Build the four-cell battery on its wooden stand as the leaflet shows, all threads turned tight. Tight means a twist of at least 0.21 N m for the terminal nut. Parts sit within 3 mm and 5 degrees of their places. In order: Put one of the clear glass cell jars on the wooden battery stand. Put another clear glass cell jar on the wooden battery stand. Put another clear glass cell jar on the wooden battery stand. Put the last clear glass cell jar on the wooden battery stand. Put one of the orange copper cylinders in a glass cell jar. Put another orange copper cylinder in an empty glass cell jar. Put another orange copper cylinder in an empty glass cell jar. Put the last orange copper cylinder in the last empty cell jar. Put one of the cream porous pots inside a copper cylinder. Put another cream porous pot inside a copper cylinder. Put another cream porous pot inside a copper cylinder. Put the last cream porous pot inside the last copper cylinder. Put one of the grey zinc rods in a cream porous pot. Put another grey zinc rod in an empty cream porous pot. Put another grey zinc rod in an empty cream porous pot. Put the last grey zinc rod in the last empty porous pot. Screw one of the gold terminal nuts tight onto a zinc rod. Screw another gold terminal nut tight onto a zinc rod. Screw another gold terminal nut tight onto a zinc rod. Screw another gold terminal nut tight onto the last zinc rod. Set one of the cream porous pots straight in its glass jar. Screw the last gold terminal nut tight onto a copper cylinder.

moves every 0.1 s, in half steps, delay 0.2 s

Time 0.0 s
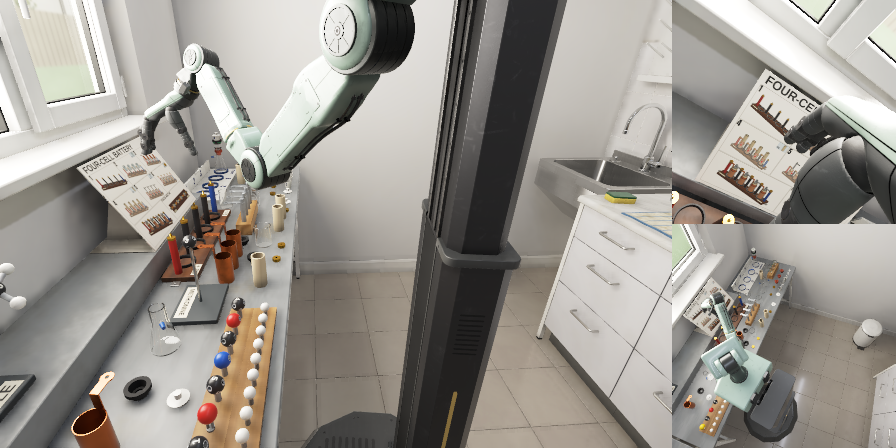C526 R383563501500600500400500506115t519487648i527625649m505626650r484626645e460562458

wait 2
Ri501500500m501500500r500488501
Ri502500500m502500500r500451492
Ri503500500m502500500r502431465
Rm502500500r503444438
Rr504476447
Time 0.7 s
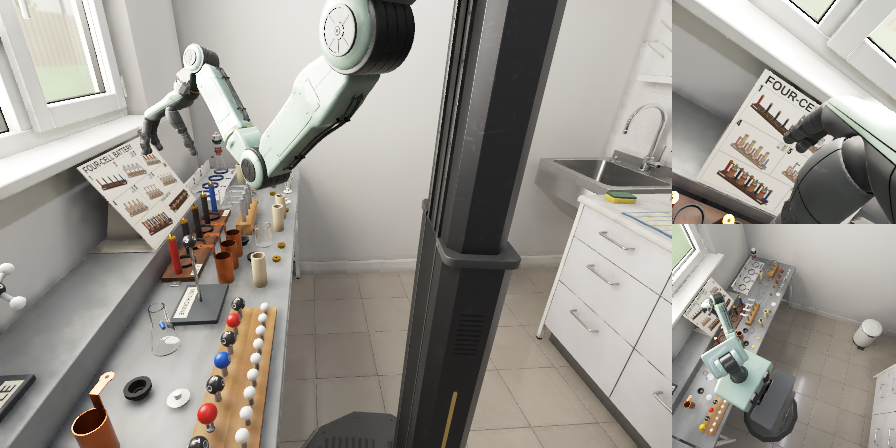C526 R383563501500600500400500506115t519487648i529625649m507626650r483573633e460562458

hold
Rr500499493
Rr500500498
R500506500r500500499
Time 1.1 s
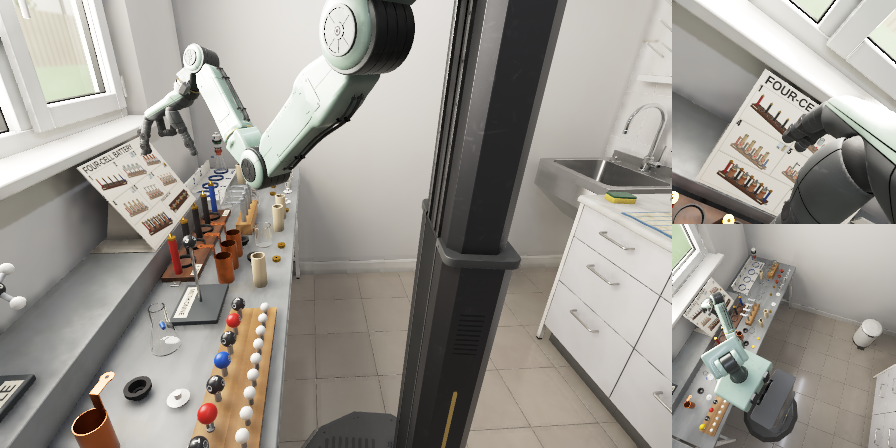C526 R383563501500600500400500506115t519487647i530625649m508626650r487549581e460562458

R500518500
R500540500
R501564499
R501586499
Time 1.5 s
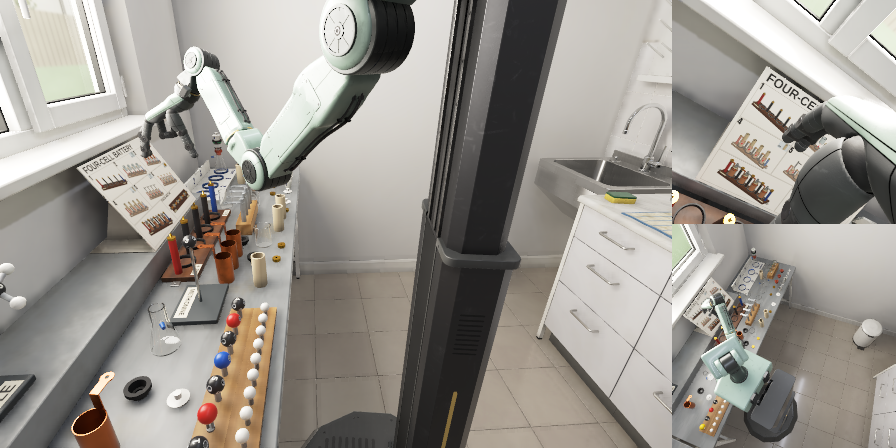C526 R383568501500600500400500507115t519487647i530625649m508626650r487549580e461564456

R500600500
R500608500
R500608500i500499500
R500600500t500504501i500494501m500496500
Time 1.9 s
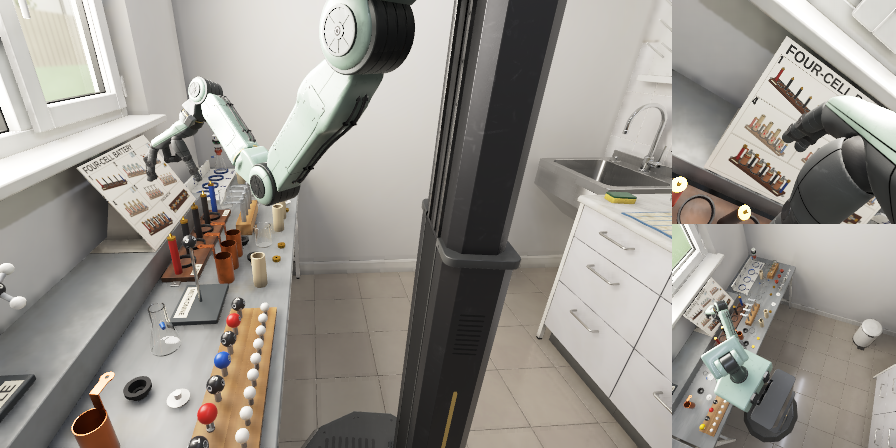C526 R383589501500600500400500506115t519487647i530625649m508626650r487549580e467572450

R501588499t500507501i500491501m500493500
R501566499t500509501i500489500m500490500
R501542499t500510500i500490500m500490500
R500520500t500510500i500490500m500490500
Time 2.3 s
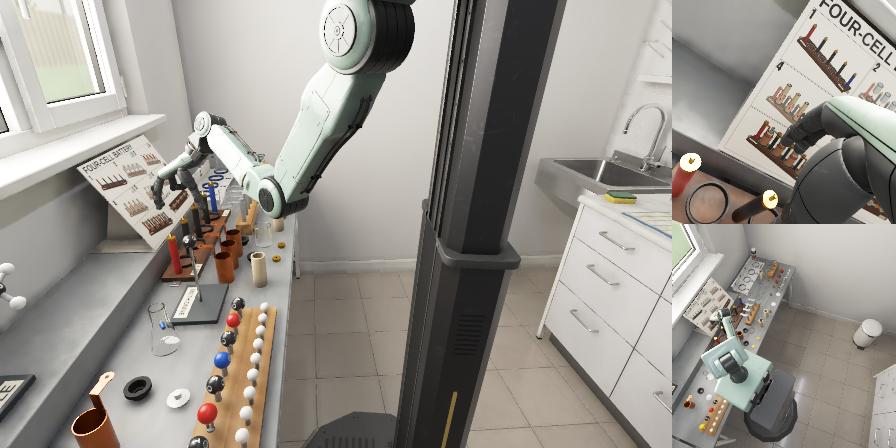C526 R383608501500600500400500506103t520494649i530614650m508618650r487549580e472577446

R499508499t500510500i500495500m500490500
Rt500505500i500496500m500495500
Rt500504500m500495500
Rt500503500i500498500m500498500
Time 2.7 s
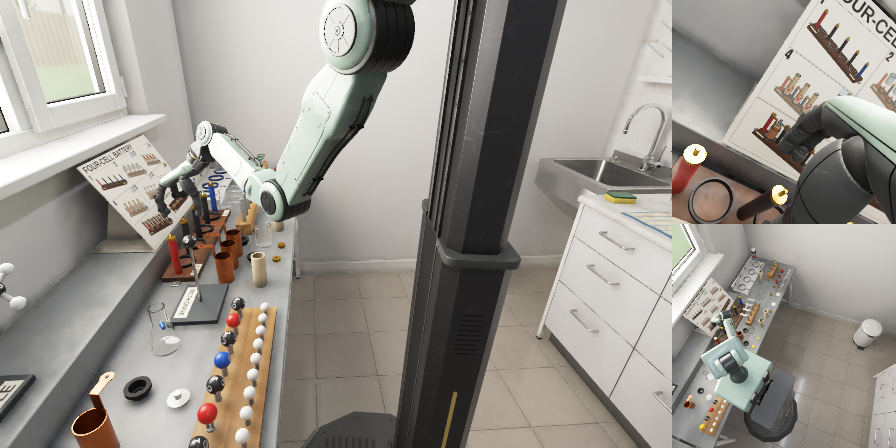C526 R383611500500600500400500506081t520506649i530605650m508606650r487549580e472577445

Rt499500500i500499500m500499500
Rt500502500m500499500 B499500497
Rt500508500i500496500m500495500r500500498 B498500493
Rt500501500i501500500m500499500r499500500 B497500487
Rr500500501 B496500482
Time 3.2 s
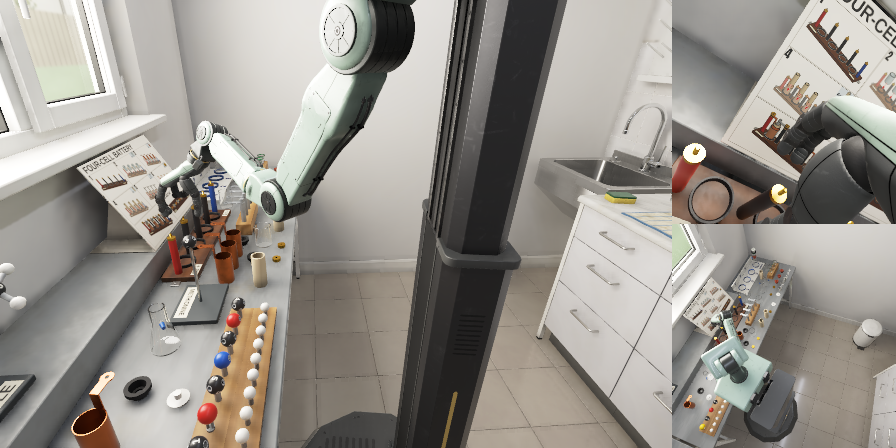C526 R384611502500600500400500507073t520510649i530603650m508603650r487549579e473577446

Ri500502500r500500501 B495500476
R503500503 B494500472
B493500467
B492500463
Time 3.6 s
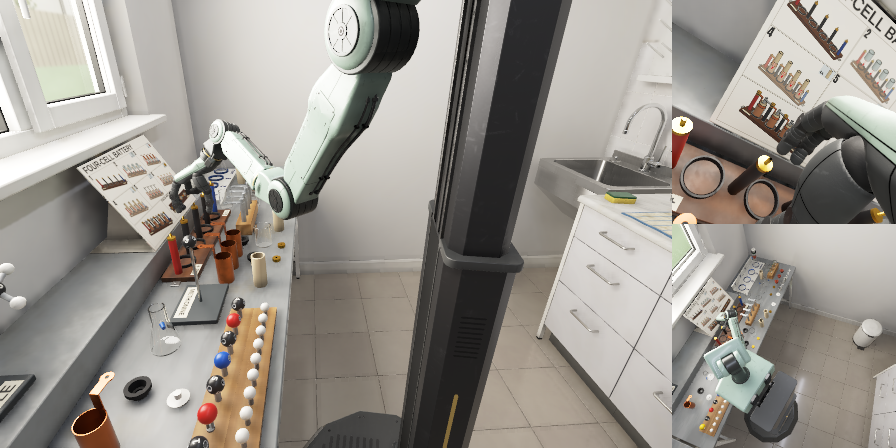C526 R394611512500600500401500514075t519509649i531603650m508603650r487548580e478577450

B491500458
B490500454
B489501450
B488501447
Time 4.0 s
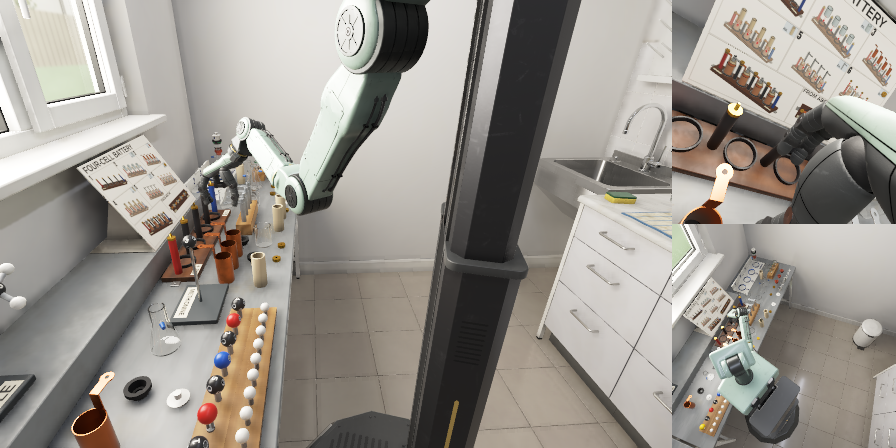C526 R412611528500600500404500527075t519509649i531603650m508603650r487548580e488577456

R501498501 B487501444
B487501441
B487501438
B486501437
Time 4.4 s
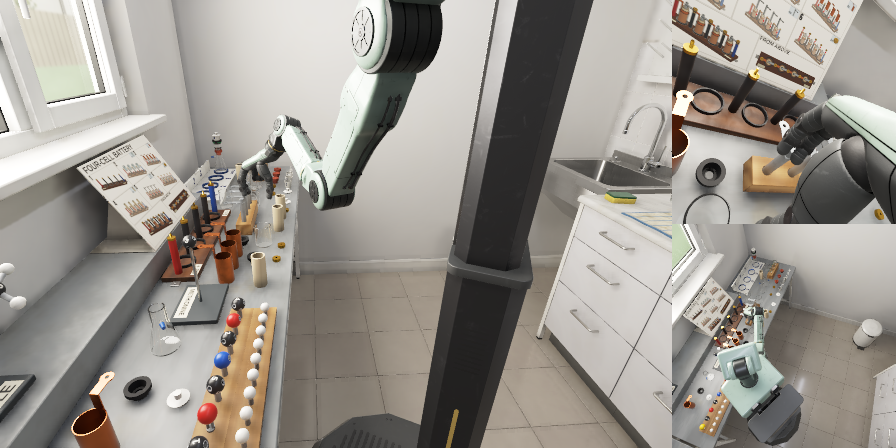C526 R442611547500600500410500543075t519509649i531603650m508603650r487548580e504577462

B485501435
R501500499 B485501433
B485501432
B485501431
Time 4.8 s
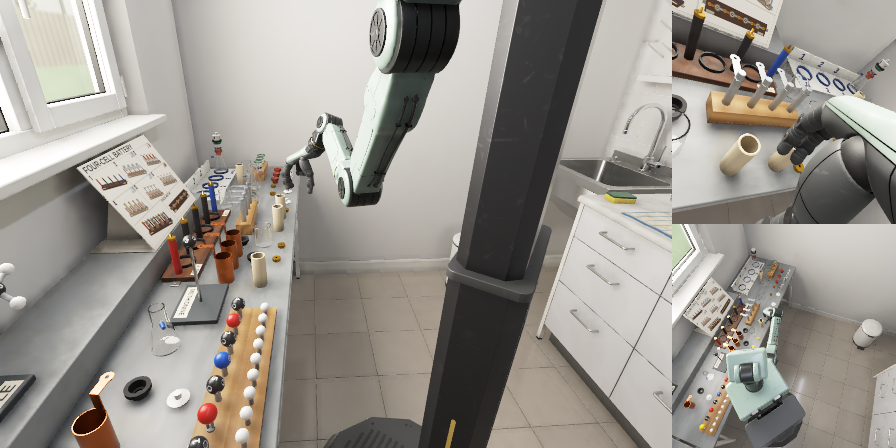C526 R479611561500600500420500560075t519509649i531603650m508603650r487548580e523577466

B485501431
B484501431
B484501431
B485501432
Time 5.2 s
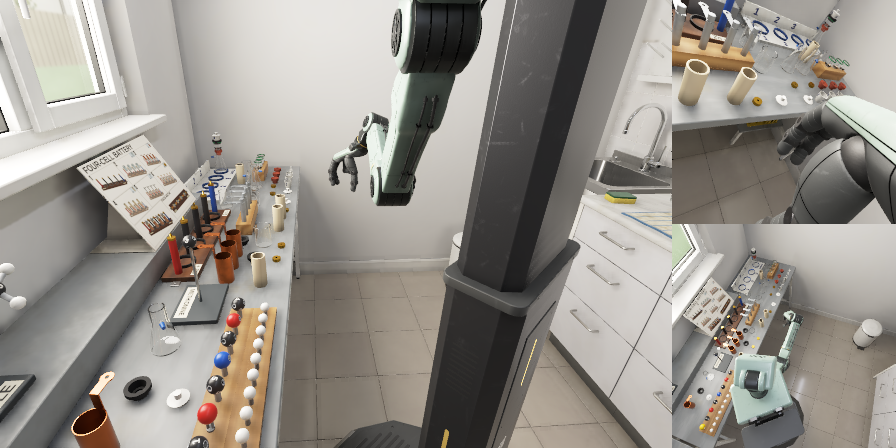C526 R520611568500600500435500576075t519509649i531603650m508603650r487548580e543577465

B486501433
B486501435
B486501438
B486501440
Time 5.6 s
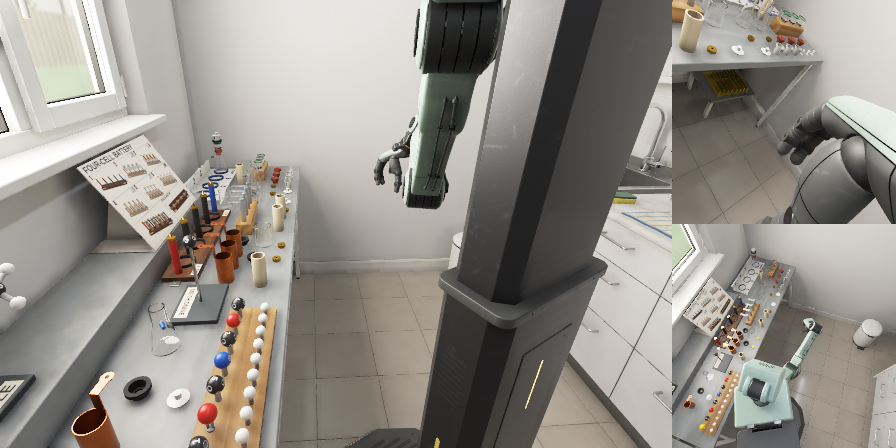C526 R561611566500600500452500588075t519509649i531603650m508603650r487548580e562577461

B487501442
B488501446
B489501450
B490501453
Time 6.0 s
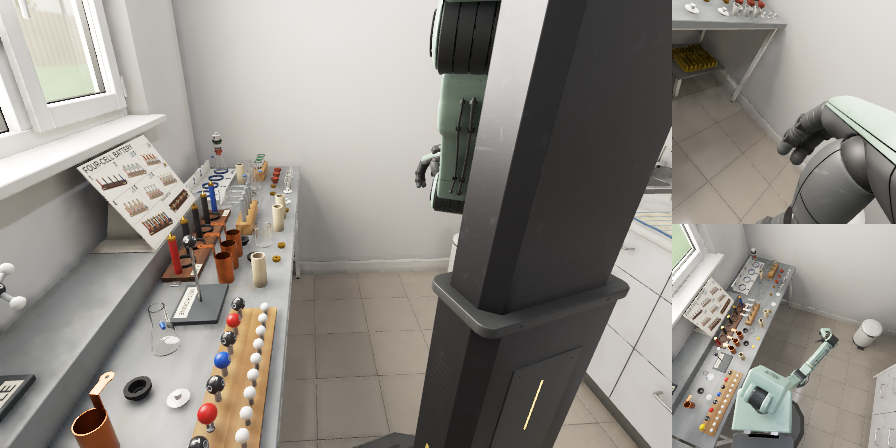C526 R596611557500600500468500595075t519509649i531603650m508603650r487548580e578577454

R497500500 B491501457
B491501461
B492501465
B493501470
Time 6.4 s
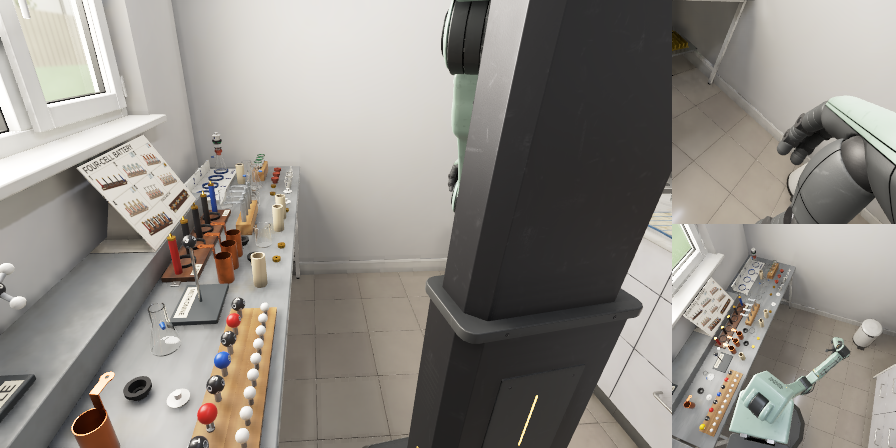C526 R620611546500600500482500598075t519509649i531603650m508603650r487548580e588577447

R499500501 B495501475
B496501480
R497500503 B497501485
B498501490
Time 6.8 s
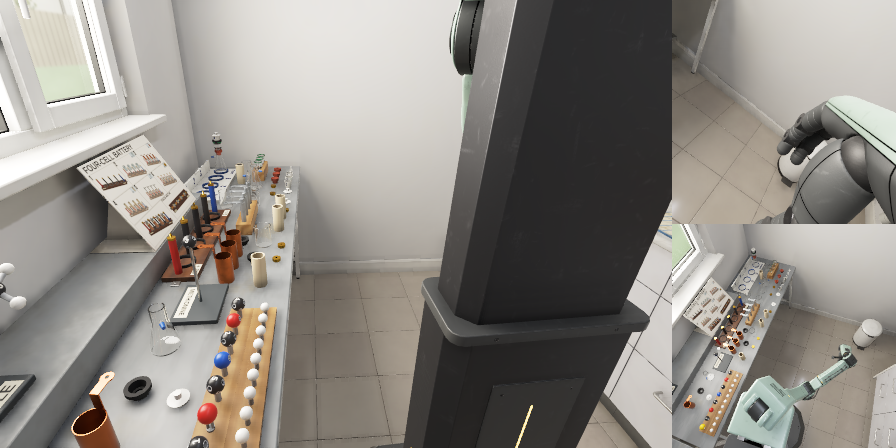C526 R634611539500600500490500599075t519509649i531603650m508603650r487548580e594577442

hold
hold
hold
B500500500
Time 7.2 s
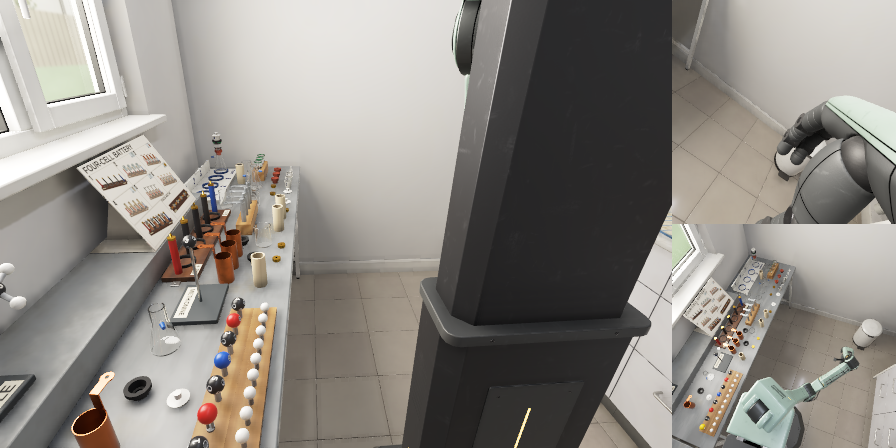C526 R636611537500600500491500600075t519509649i531603650m508603650r487548580e595577441

B503500500
B507500500
B512500499
B517500497
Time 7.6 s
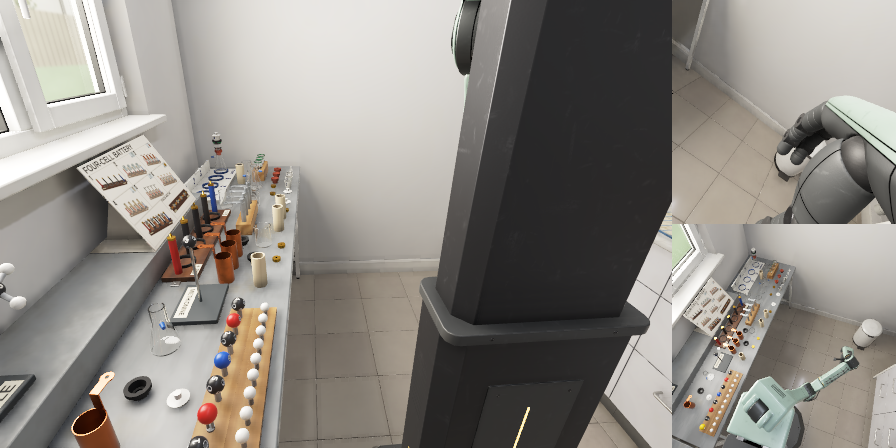C526 R636611538500600500491500600075t519509649i531603650m508603650r487548580e595577442

B522500496
B526500496
B529500496
B533500495
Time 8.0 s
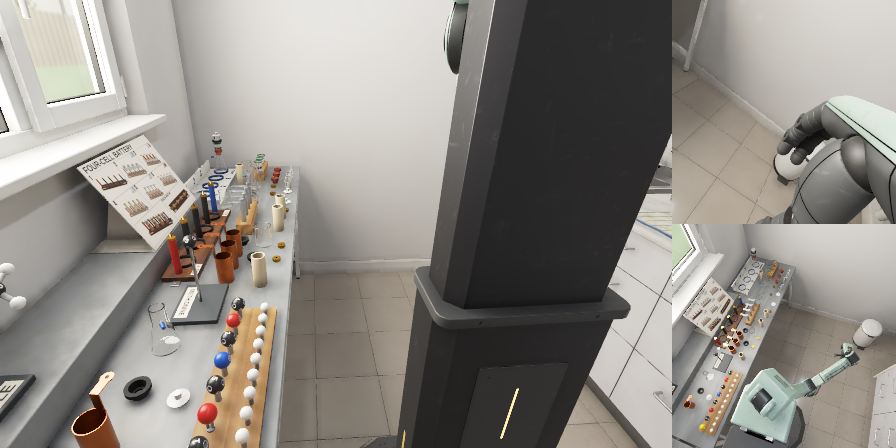C526 R634611548500600500491500600075t519509649i531603650m508603650r487548580e594577451

B538499495
B542499495
B545499497
B548499498
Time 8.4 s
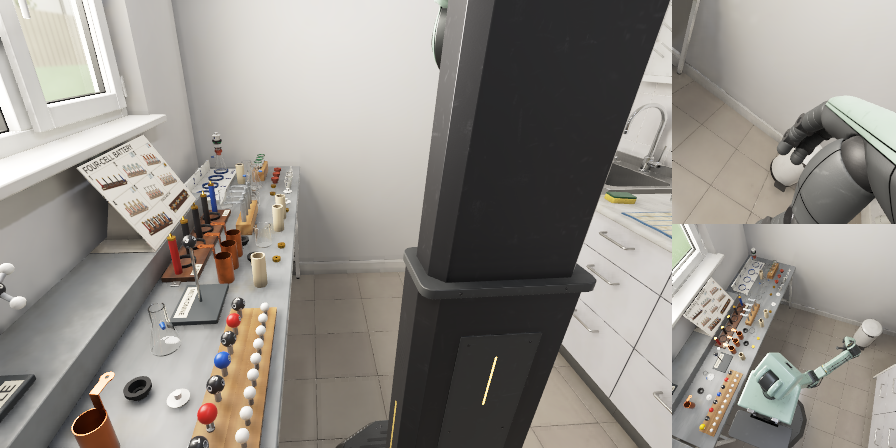C526 R634611564500600500492500600075t519509649i531603650m508603650r487548580e593577467

B551499499
B554499499
B556499499
B558500500
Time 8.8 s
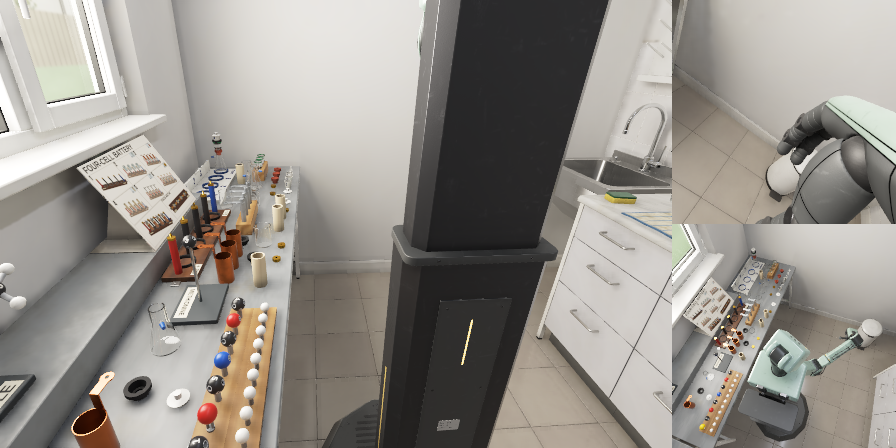C526 R634611586500600500492500600075t519509649i531603650m508603650r487548580e591577490

B561500501
B563500499
B564499498
B564499499
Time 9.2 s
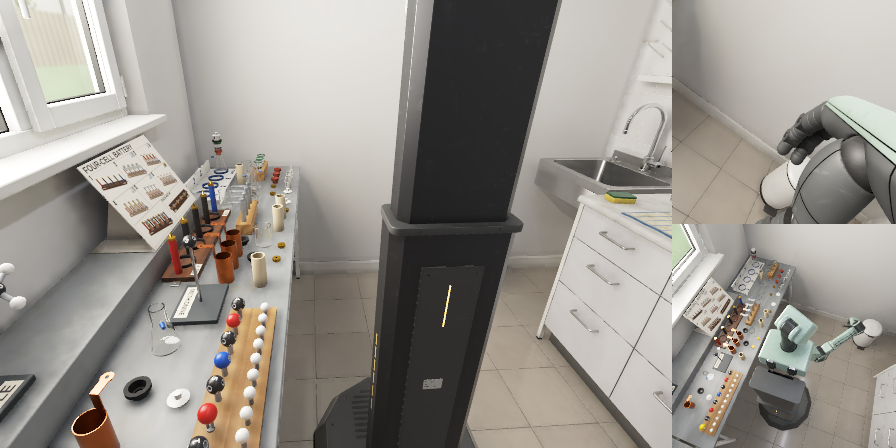C526 R632611612500600500492500600075t519509649i531603650m508603650r487548580e590577516

B565500500
B566500501
B566500499
B566500498
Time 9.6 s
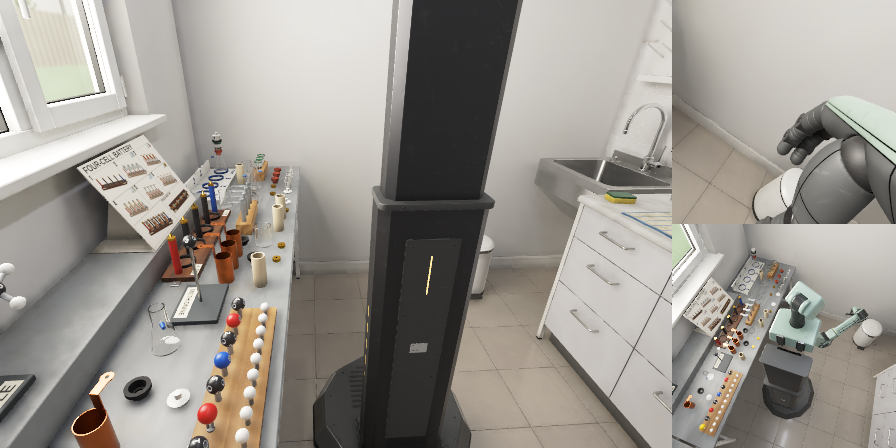C526 R630611641500600500493500600075t519509649i531603650m508603650r487548580e588577545

B565500499
B564500499
B563500498
B562500498
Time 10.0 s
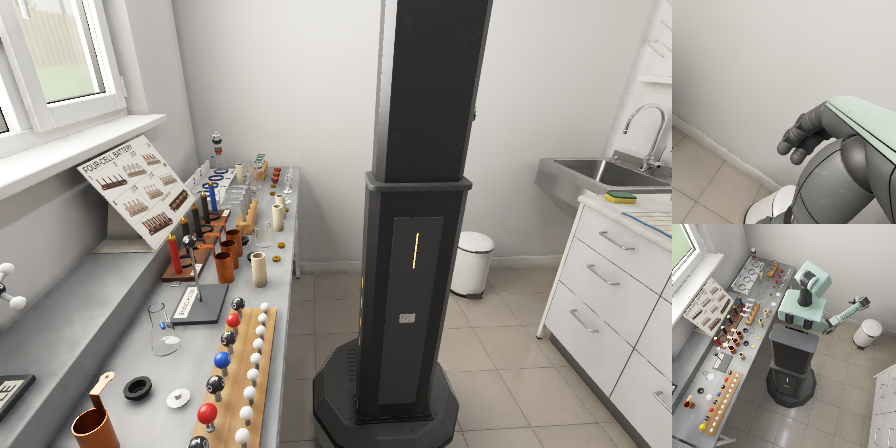C526 R629611670500600500493500600075t519509649i531603650m508603650r487548580e586577574

B560500499
B557500499
B555500499
B552500499
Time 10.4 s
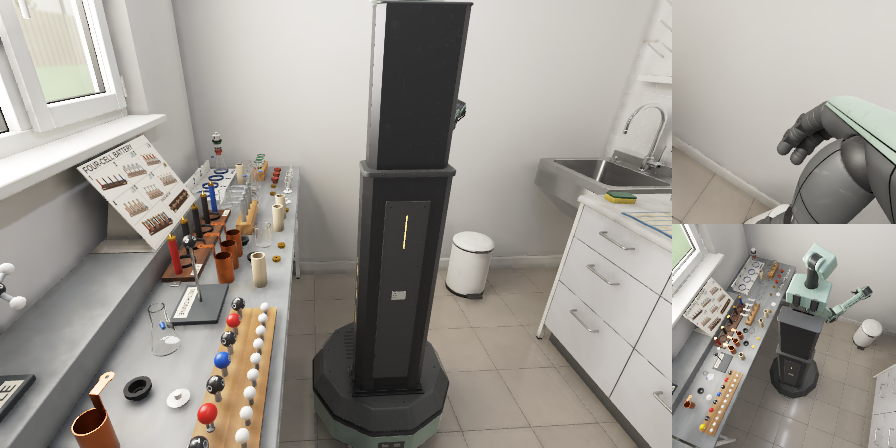C526 R628611696500600500494500600075t519509649i531603650m508603650r487548580e584577601

B549500499
B546500499
B543500499
B539500499
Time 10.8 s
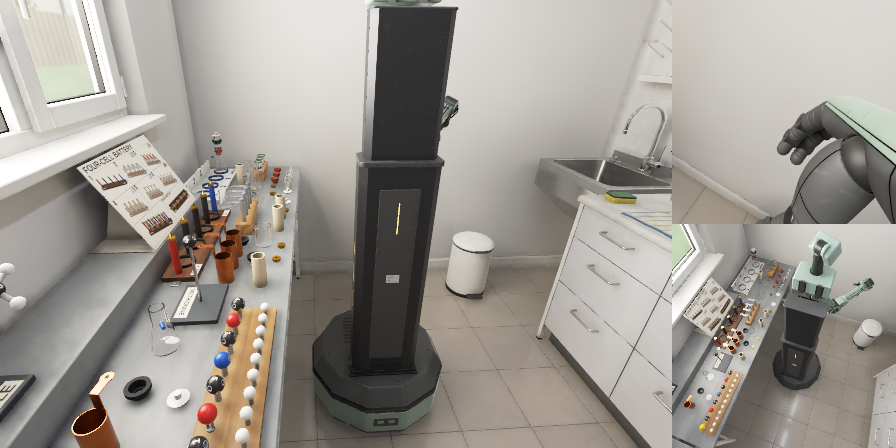C526 R627611718500600500494500600075t519509649i531603650m508603650r487548580e583577623

B536500499
B532500499
B527500499
B523500499
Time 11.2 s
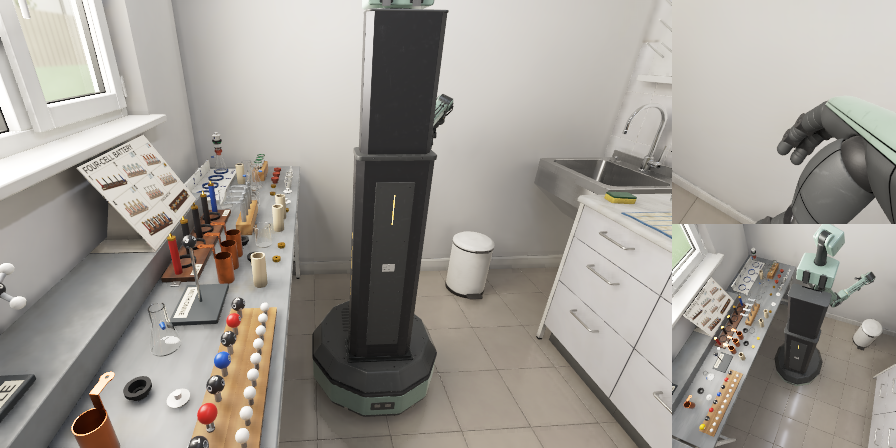C526 R626611734500600500494500600075t519509649i531603650m508603650r487548580e582577639

B519500500
B514500500
B509500500
B505500500
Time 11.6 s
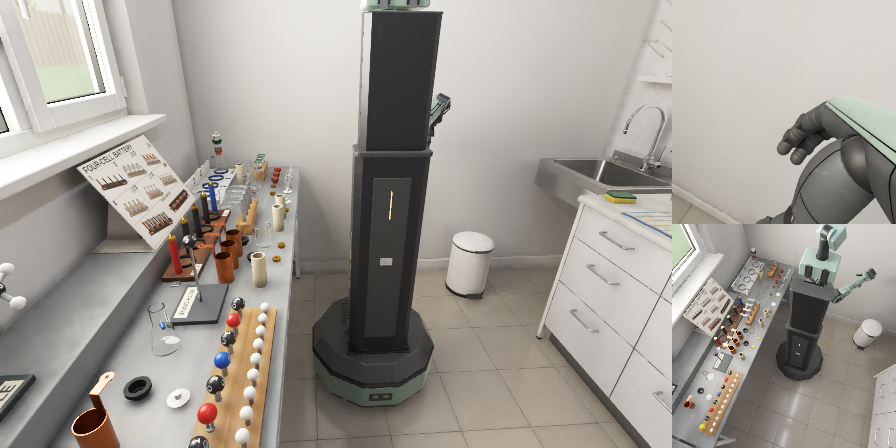C526 R626611743500600500494500600075t519509649i531603650m508603650r487548580e582577647

hold
hold
B502500501
B503500500
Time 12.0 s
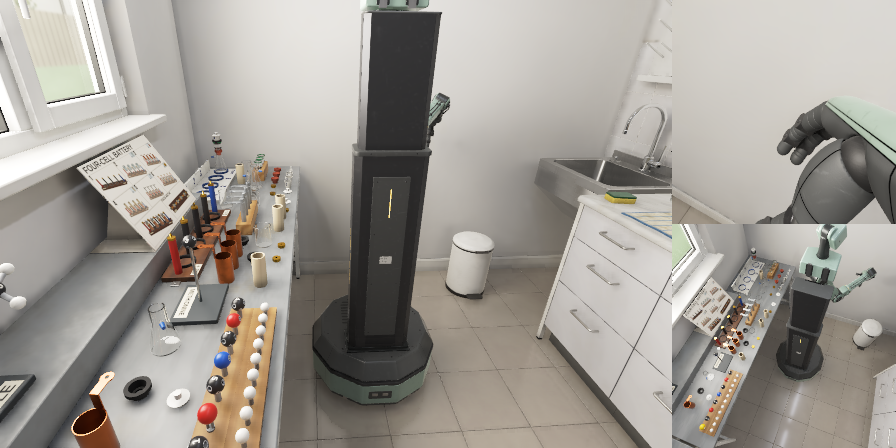C526 R626611743500600500494500600075t519509649i531603650m508603650r487548580e582577648

B504500500
B505500500
B506500500
B507500500
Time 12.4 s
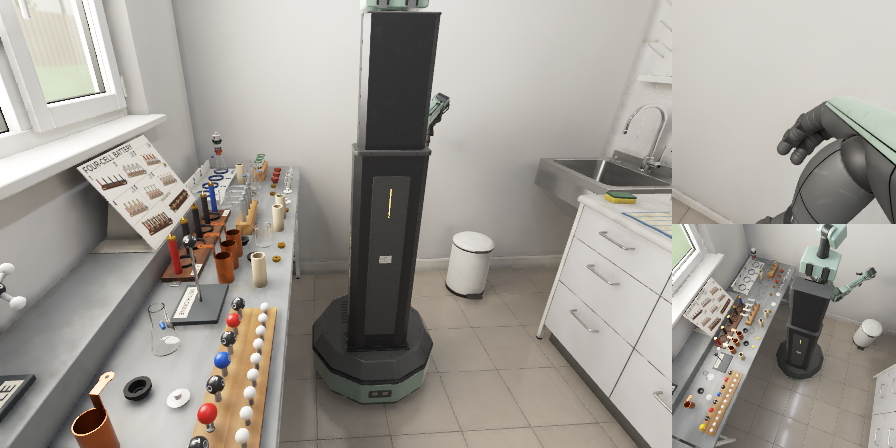C526 R626611745500600500494500600075t519509649i531603650m508603650r487548580e582577650

B507500500
B508500500
B509500499
B510500499
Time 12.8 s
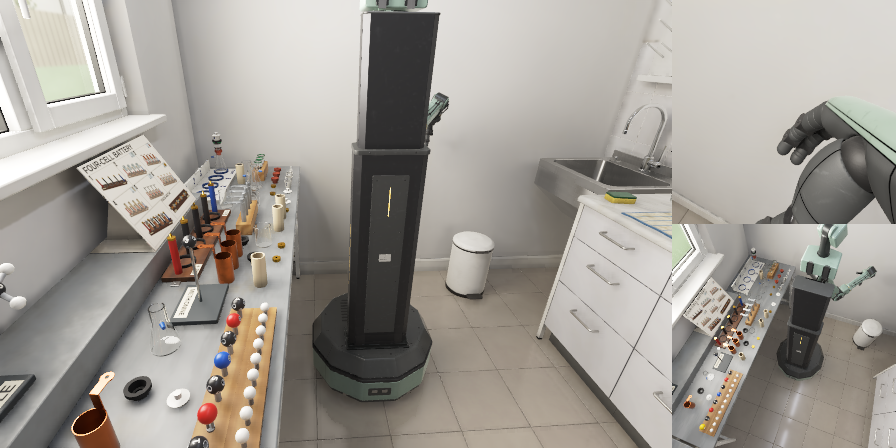C526 R626611748500600500494500600075t519509649i531603650m508603650r487548580e582577653

B510500500
B510500500
B510500500
B510500500
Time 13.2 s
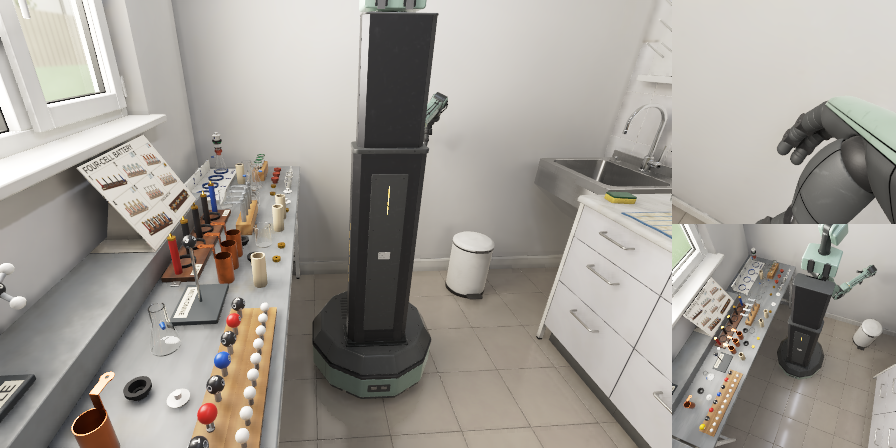C526 R626611753500600500494500600075t519509649i531603650m508603650r487548580e582577658

B510500500
B510500500
B511500499
B510500499
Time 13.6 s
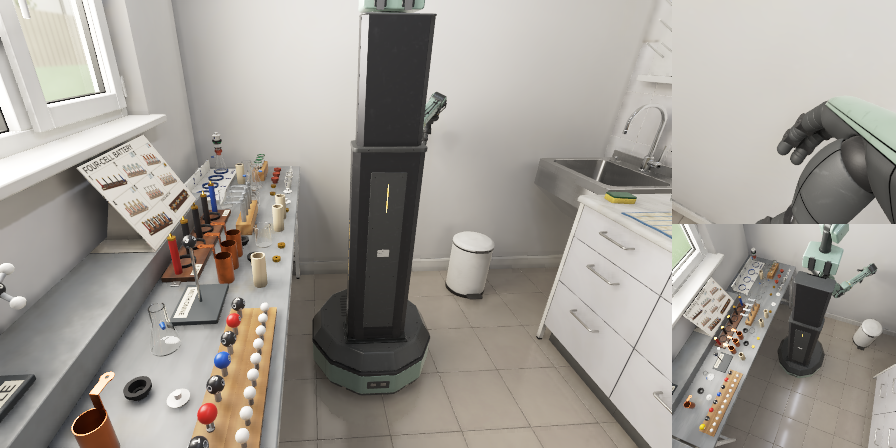C526 R626611757500600500494500600075t519509649i531603650m508603650r487548580e581577662

B510500500
B509500500
B509500500
B508500500
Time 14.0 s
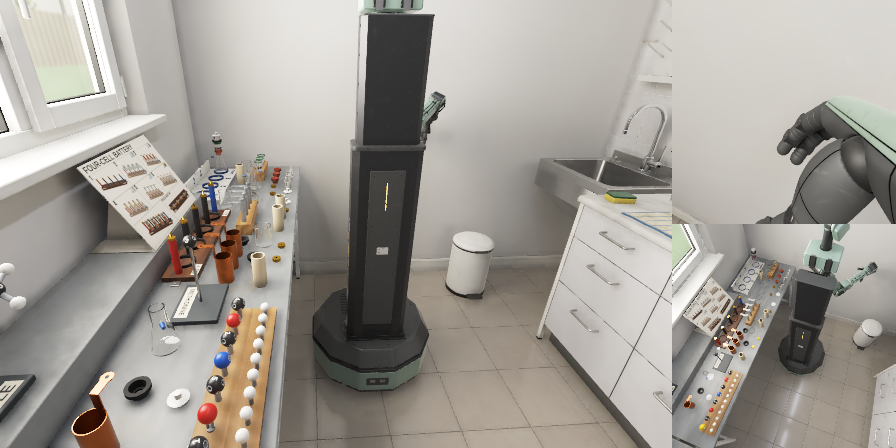C526 R626611762500600500495500600075t519509649i531603650m508603650r487548580e581577667

B507500500
B506500500
B506500500
B505500500
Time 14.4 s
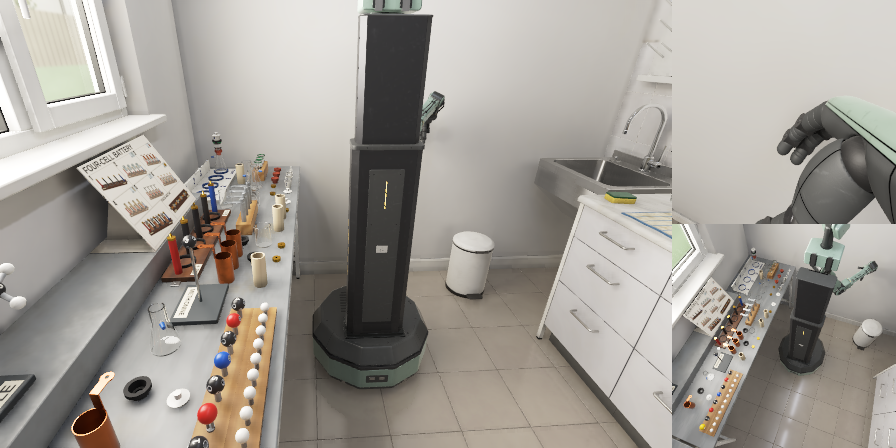C526 R625611765500600500495500600075t519509649i531603650m508603650r487548580e581577670

B504500500
B503500500
hold
B501500500
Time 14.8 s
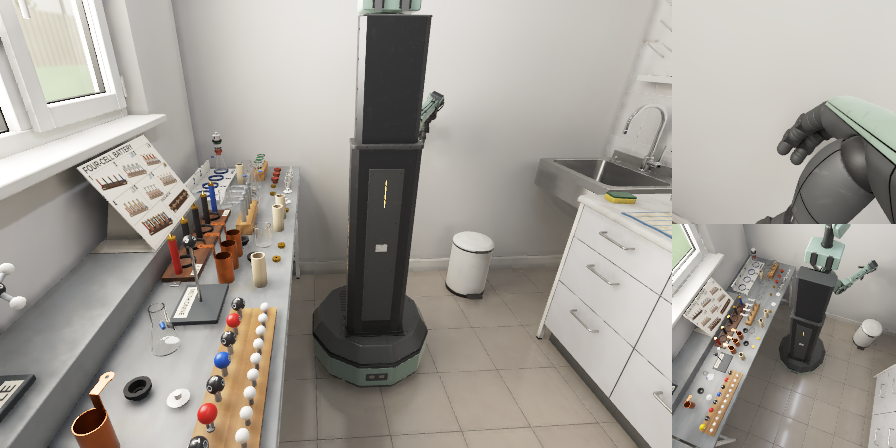C526 R625611767500600500495500600075t519509649i531603650m508603650r487548580e581577672

hold
B501500500
B502500500
B503500500
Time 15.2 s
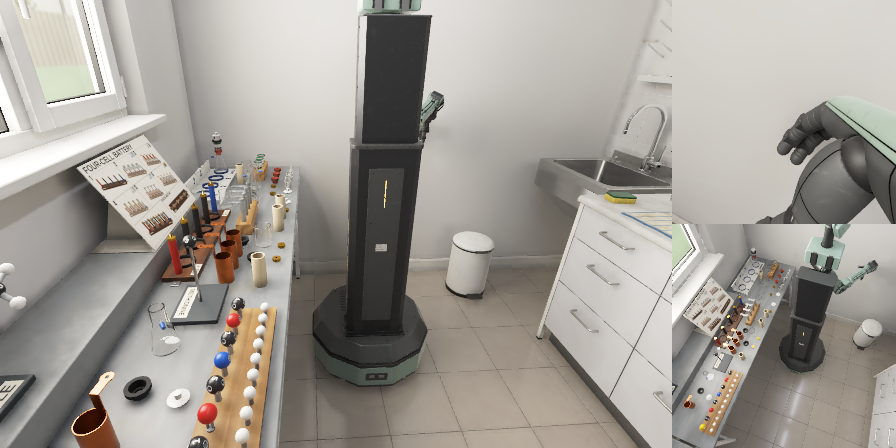C526 R625611767500600500495500600075t519509649i531603650m508603650r487548580e581577672

B504500500
B505500500
B505500500
B505500500
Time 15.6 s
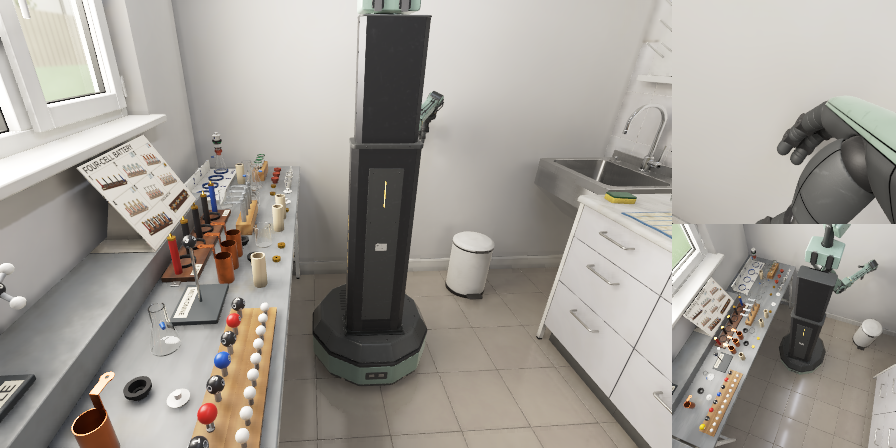C526 R625611769500600500495500600075t519509649i531603650m508603650r487548580e581577674

B504500500
B504500499
B504500499
B504500500
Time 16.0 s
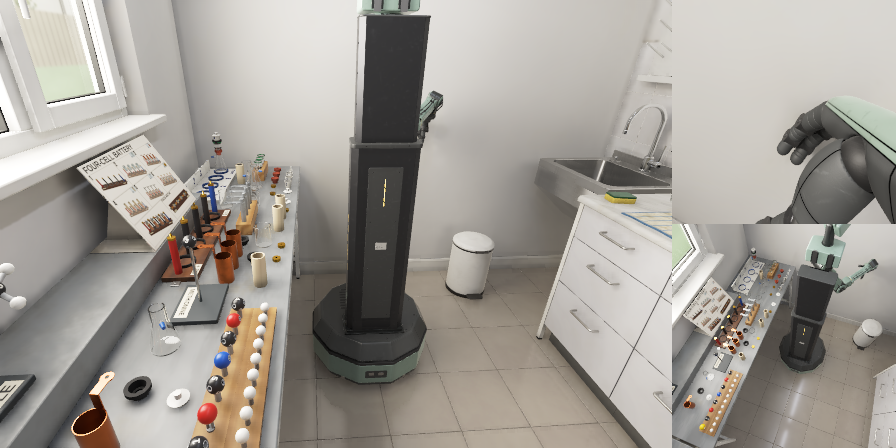C526 R625611771500600500495500600075t519509649i531603650m508603650r487548580e581577676

hold
B501500500
Rm500501500
hold
